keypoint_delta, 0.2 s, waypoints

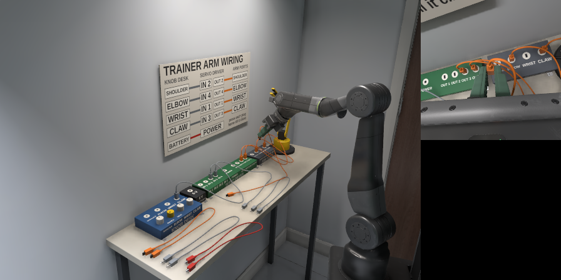R 233 492 1442, -52 76 39, 71 13 69, 11. Base. Camera 1463, 0 34 94, 100 1 0

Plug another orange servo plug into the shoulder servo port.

R483513517502494516484487503 B500500500
